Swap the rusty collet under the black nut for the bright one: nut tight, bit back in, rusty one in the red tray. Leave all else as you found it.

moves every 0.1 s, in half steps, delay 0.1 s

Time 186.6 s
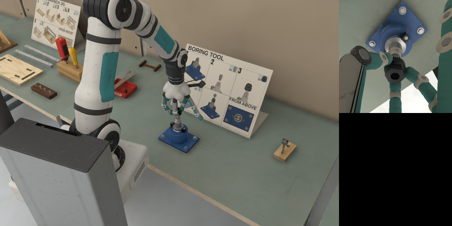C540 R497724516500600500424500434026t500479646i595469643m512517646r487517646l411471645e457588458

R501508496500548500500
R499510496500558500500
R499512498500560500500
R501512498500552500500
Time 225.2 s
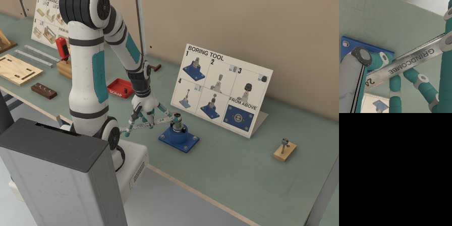C540 R469729507506600502470500595024t500479646i599468641m512516646r488516646l400467640e445584450

R510498503
hold
R502496499
hold
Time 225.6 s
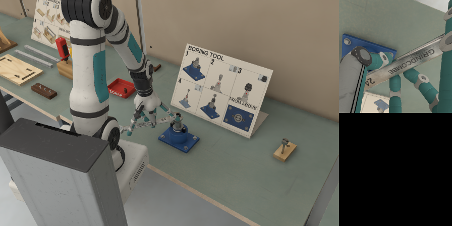C540 R471729508507600502470500595024t500479646i599468641m512516645r488516646l400467640e446584451

hold
R499494504500512500500
R497492510500526500500
R496494520500536500500
R496496528500542500500
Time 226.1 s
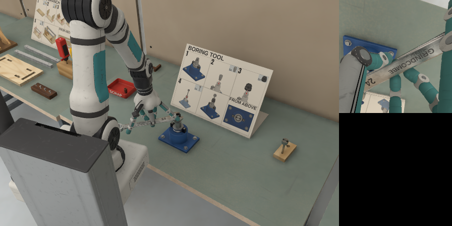C540 R470728510507600501482500598024t500479646i599468641m513515645r489516646l400467640e446584452

R496498534500546500500m498494498r499492497
R497496539500548500500
R502496542502550501500
R506496543502550501500t500512494r498491497
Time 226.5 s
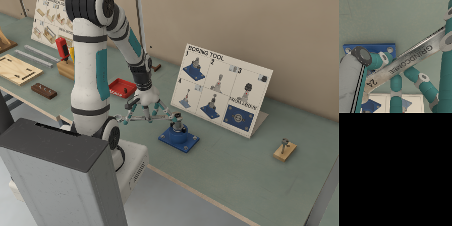C540 R470728516507600499511501599024t500479646i599468641m513515646r489517646l400467640e446586457

R509498542502550501500
R513496541500550500500
R517496540500550500500m497496498r497490497
R522496540502550501500
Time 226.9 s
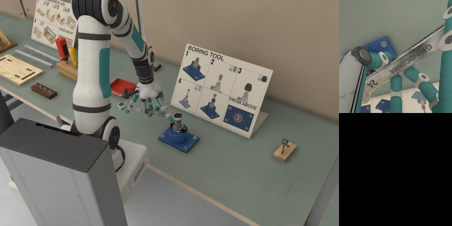C540 R471728526506600496546500589024t500479646i598467641m514514646r489517646l400467640e448589464

R524496538502550499500
R529496537502552499500
R534496535502552501500
R537496531502552501500
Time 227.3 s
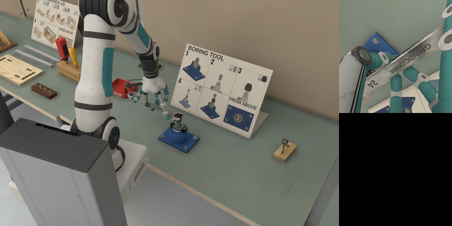C540 R477728534505600494577500564024t500479646i598464641m513514646r489517646l400467640e452593472

R537494530500550500500m497498498r496489496
R535496523501544498500
R530496517502536499500
R526494512502528499500
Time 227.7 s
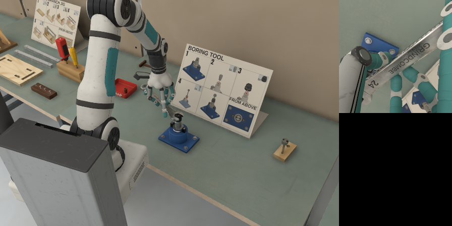C540 R482729539503600493592501540024t500479646i597462641m512514645r489517646l400467640e455595475

R517494507502518501500
hold
hold
R502496499502488499500
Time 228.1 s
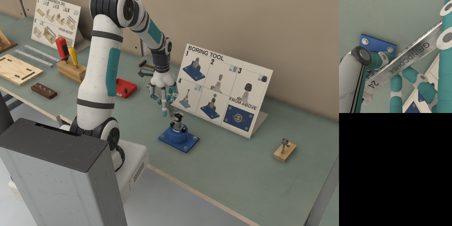C540 R484728541501600493596501529024t500479647i597461641m511514645r489517646l400467640e456596476

R499496498502472499500t500513493m499499499
R497494495501470498500
R496494493501474498500
R498496493500482500500m501497500
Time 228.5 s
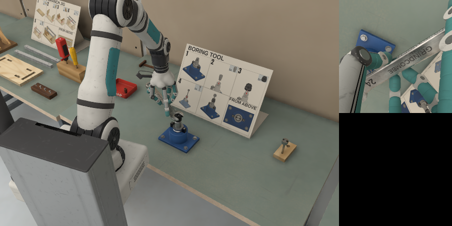C540 R484728541503600494590500544024t500479646i599467641m510515645r487515646l400467640e455596475

R497496495500490500500
R493496502t500513493m502495499r500490496
R485496510
R478496519
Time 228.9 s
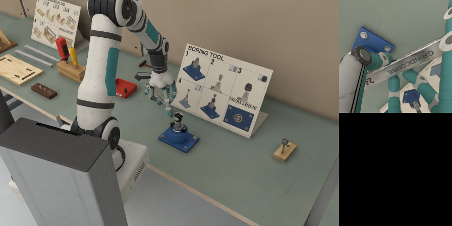C540 R482728541504600494585500552024t500480646i599468641m510517646r486515646l400467640e454596475

R471494527
R459486540m502494498r502491496
R449480554500496500500
R437492573500488500500
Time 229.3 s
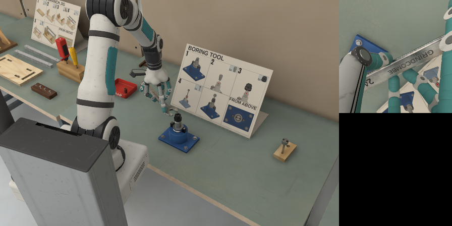C540 R475727548504600494585500552025t500480646i599468641m510517646r486516646l400467640e451597479

R431510588502482501500
R429522594501478502500
R431524595501478502500
R431524595502478501500
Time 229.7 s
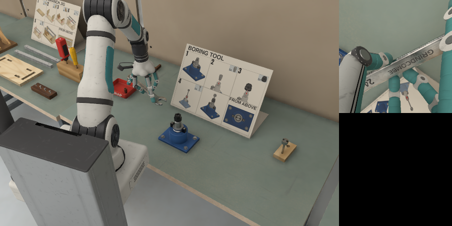C540 R460730568505600494577500563025t500480646i599468641m511517646r486516646l400467640e445607492

R430524596502476501500
R430524596502476501500
R431526595502478501500
R432526591502478501500m503493498r502491496
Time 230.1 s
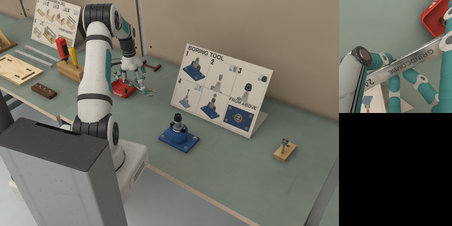C540 R445736589506600495566500575025t500480646i599468641m511517646r486516646l400467640e439624505

R436526585502478501500
R448528570502482501500
R464530552502488501500
R479528529502492501500
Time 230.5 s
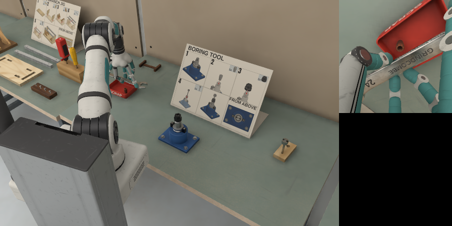C540 R432743606506600495554500584025t500480646i599468641m512516646r487516646l400467640e433644514

R490522512
R498514501
R500506500
R501500498
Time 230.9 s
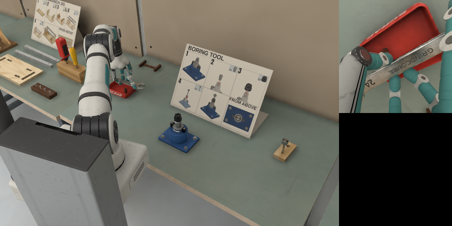C540 R430747609506600496552500585025t500480646i599468641m512516646r487516646l400467640e432649515

hold
R501496496
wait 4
R501494496
hold
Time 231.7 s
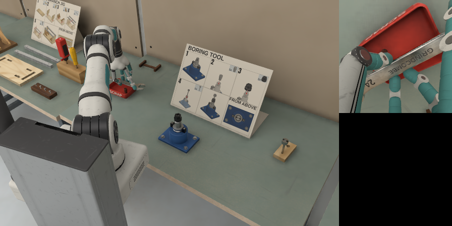C540 R430748609506600496552500585025t500480646i599468641m512516646r487516646l400467640e432650515

Rt499512493m501494498r502491496
hold
hold
R502496494
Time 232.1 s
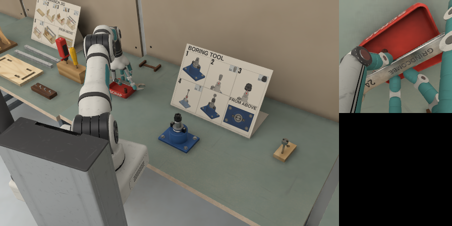C540 R430748609506600496552500585024t500480646i599468641m512516646r487516646l400467640e432649515

hold
R502494492 B502501500
R502494492 B503502500
R505496491 B504503500
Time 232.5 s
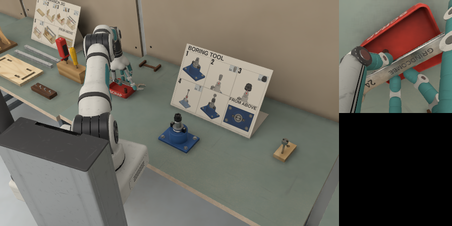C540 R430748609506600496552500585024t500480645i599468641m512516646r487517646l400467640e432649515

R504498487 B504504500
R504494485 B505504500
R503494482 B506504500
R506494481 B507505500
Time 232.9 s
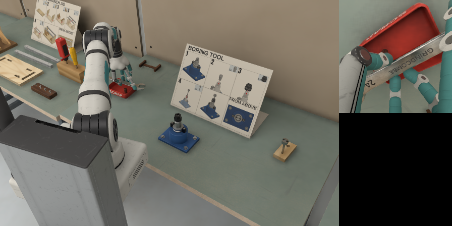C540 R430748609506600496552500585024t500480645i599468641m512516646r487517646l400467640e432645517

R506496479 B507506500
R507496477 B508506500
R507496475 B509507500
R507494475 B510507500
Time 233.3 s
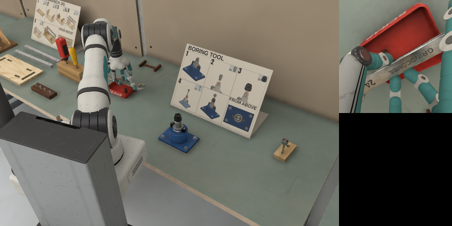C540 R430748609506600497552500585024t500480645i599468641m512516646r487517646l400467640e431640519

R506496473 B510508500
R506496471t499511494r503491495 B511508500
R509496469 B511509500
R509494469 B512509500
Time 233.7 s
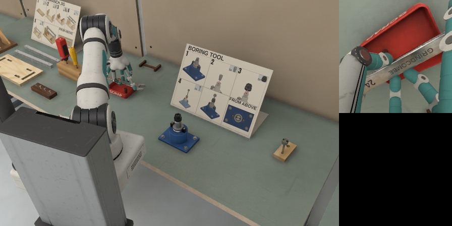C540 R430748609506600497552500585024t500480645i599468641m512516646r488517646l400467640e430633523

R509494467 B512509500
R508496467 B513509500
R508496465 B513510500
R508496465 B513510500
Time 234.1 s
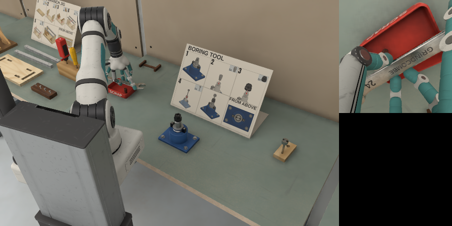C540 R430748609506600497552500585024t500480645i599468641m512516646r488517646l400467640e430627527

R510494465 B514510500
R511496464t499512494m501495498r501490496 B514510500
R510496465 B514511500
R509496463 B514511500
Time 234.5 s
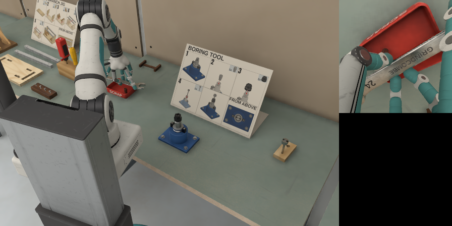C540 R430748609506600497552500585024t500480646i599468641m512516646r488517646l400467640e429622531

R509494463 B514511500
R511496464 B514510500
R511496464 B514510500
R510496465 B514510500
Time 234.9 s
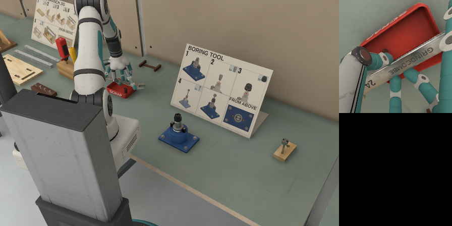C540 R430748609506600497552500585025t500480646i599468641m512517646r488517646l400467640e428618534

R508496465 B513511500
R508496467 B513510500
R508496467 B513510500
R509496467 B513509500
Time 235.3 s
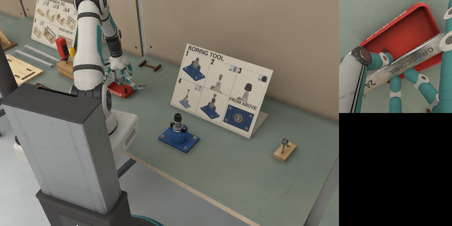C540 R430748609506600497552500585025t500480646i599468641m512517646r488517646l400467640e427614537

R507496469 B512509500
R507496469 B512509500
R506494471 B511509500
R508496473 B510508500
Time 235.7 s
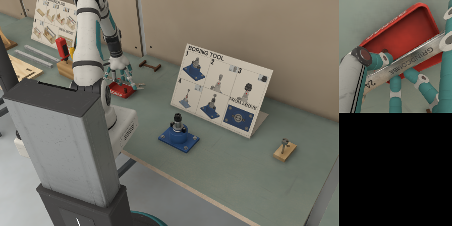C540 R430748609506600497552500585025t500480646i599468641m512517646r488517646l400467640e426610542

R508496473 B510507500
R507496475 B510507500
R507496477 B509507500
R506496479 B508506500
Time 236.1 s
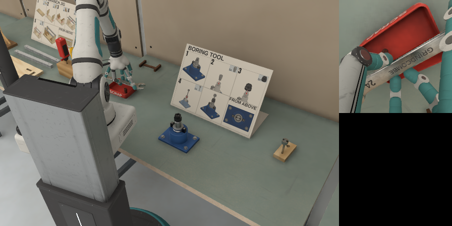C540 R430748609506600497552500585025t500480646i599468641m512517646r488517646l400467640e426608544

R506496481 B507505500
R505496483 B506505500
R504496485 B505504500
R502496486 B505503500
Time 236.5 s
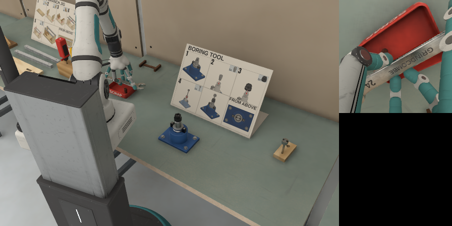C540 R430748609506600497552500585025t500480646i599468641m512517646r488517646l400467640e425606546

R503496488 B504503500
R503496490 B503503500
hold
R502496494
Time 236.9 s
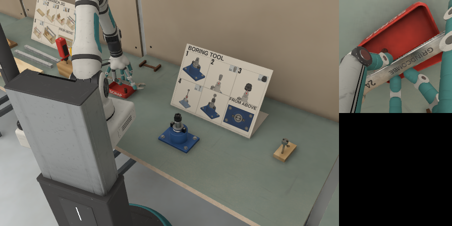C540 R430748609506600496552500585025t500480646i599468641m512517646r488517646l400467640e425606547

hold
hold
hold
R507496506
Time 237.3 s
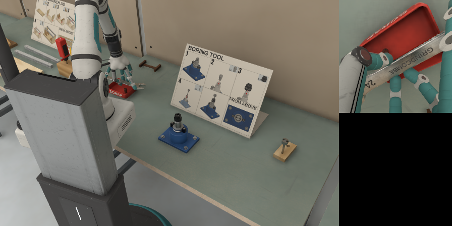C540 R430748609506600496552500585025t500480646i599468641m512517646r488517646l400467640e425605547

R515496519
R530496542
R542498564500502500500
R556498587
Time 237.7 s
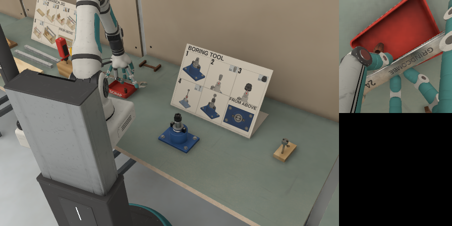C540 R433748614506600496552500585025t500480646i599468641m512517646r488517646l400467640e426608549

R565498600
R568498603502502501500
R568498603
R565498600502502501500
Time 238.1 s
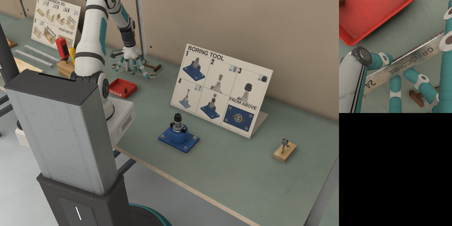C540 R446748634506600496553500585025t500480646i599468641m512517646r488517646l400467640e433620559

R563498593
R552498580502502499500
R542496564
R528494546
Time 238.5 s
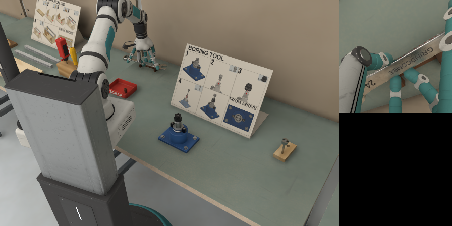C540 R459749654505600496555501584025t500480646i599468641m512517646r488517646l400467640e439639568

R519494528
R513496514
R508496509
R505496504
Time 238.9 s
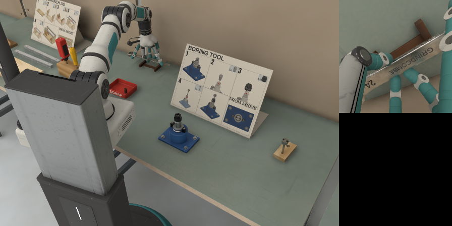C540 R463749662506600496555500584025t500480646i599468641m512517646r488517646l400467640e441649570

hold
hold
hold
R499504498
R499514498
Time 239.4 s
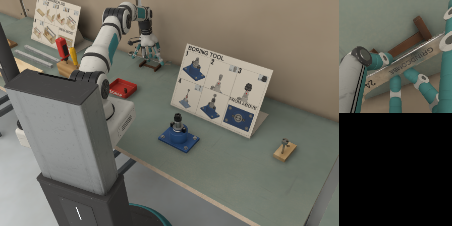C540 R464749663506600497555500584025t500480646i599468641m512517646r488517646l400467640e441650571

R501524496500502500500
R501528496
R501526496
R501518496
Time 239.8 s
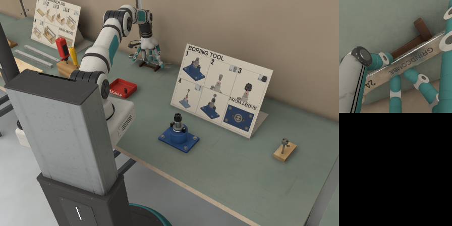C540 R464755663506600496556500583025t500480646i599468641m512517646r488517646l400467640e441655572

R501508498
R501504496
hold
hold
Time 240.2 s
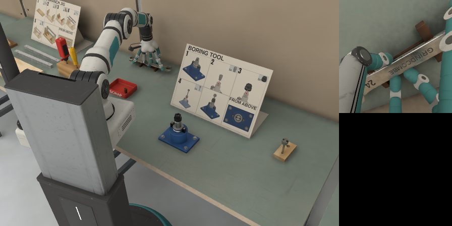C540 R464758663506600496556500583025t500480646i599468641m512517646r488517646l400467640e441656572

R501496498
hold
Rt499509495m500497499r501493497
Rt500503499i501500500m500499500r500497499
Rt500499500m501500500r499500500
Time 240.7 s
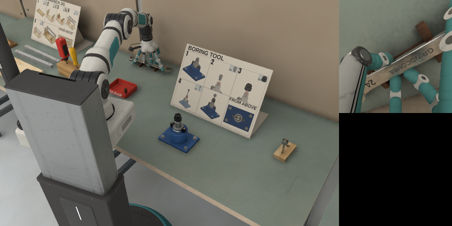C540 R464758663506600496556500583025t500480646i599468641m512517646r488517646l400467640e441656572

Rm501500500
R501496496m501501500r499501500
Rt500500499i499500501m501501500
R501494496t500497500i500500501m503503500r498502500
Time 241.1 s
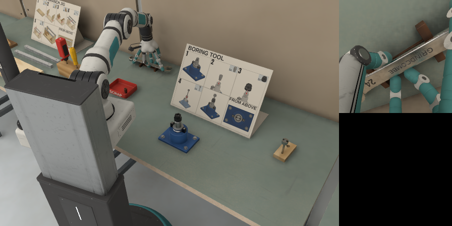C540 R464757663506600497556500583028t500478646i599468640m513518646r487518647l400467640e441656572

R501488496t500492500i504499497m504505500r495506500l496499497
R501476498i507498495m504505500l492497493
R501456498i509497493r497504500
R499438496i507498495l494498495
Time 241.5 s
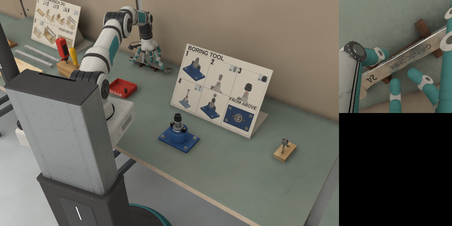C540 R464754663506600497556499583041t500471646i602467639m516522646r483523646l397466638e441655572

R499428496l494499495
R501428496i504499496l495499496
R501428496i505498495
R501428496i506498495
